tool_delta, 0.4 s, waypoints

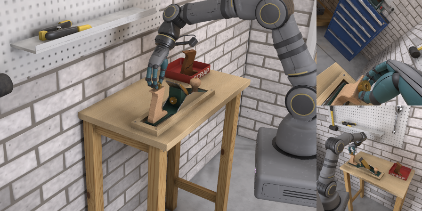R 12 526 1233, 0 100 0, -59 0 -81, 18, tips 11 23 105, 21 54 105, 5 54 105. Base. Camera 669, 1 44 90, 100 -3 0

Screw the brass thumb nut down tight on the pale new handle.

R502500499500500608485t504515496i498493498m500495498
